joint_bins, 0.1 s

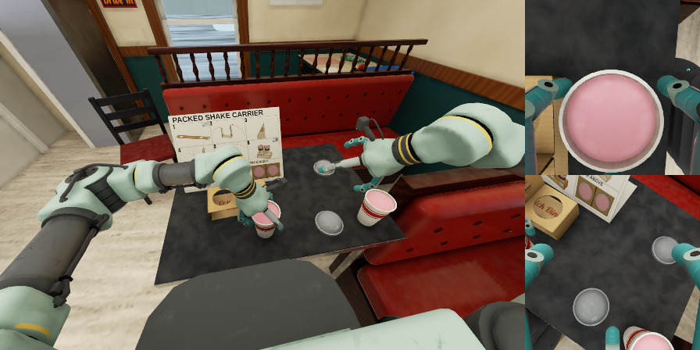R joints 79 83 -63 139 -123 81 -60, 426 -304 232, 58 26 -77, 17 -96 -20, 132, tips 0 -74 147, 64 37 146, -64 37 146. L joints 78 16 -83 115 -131 93 -76, 393 -76 94, 2 -36 -93, -84 -52 18, 95, tips 0 59 148, 46 -27 148, -47 -27 148. Torso joints 348. Base. Camera 106 -16 565, 70 -12 -71, -17 -99 0

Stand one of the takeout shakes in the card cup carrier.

128 128 128 128 128 128 128 235 128 128 128 128 128 128 128 128 128 128 128 128 128 128 128 128 203 128 128 128 128 128 128 128 128 128 128 128 128 128
